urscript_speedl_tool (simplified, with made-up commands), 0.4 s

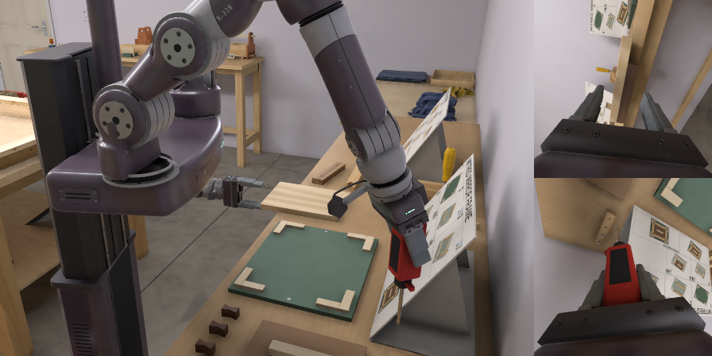R 239 419 681, 39 91 10, -25 0 97, 46. L -24 660 1395, 93 -2 -37, 2 100 0, 66. Base. Camera 659, 0 39 92, 100 0 0

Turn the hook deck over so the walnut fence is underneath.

right: speedl(in_tool([-0.068, -0.122, 0.095, 0.06, 0.02, 0.17]), a=5)
right: rq_move(157)
left: speedl(in_tool([0.000, 0.000, 0.002, 0.00, 0.00, 0.00]), a=5)
left: rq_move(77)
set_base([0.000, 0.000, 0.000])
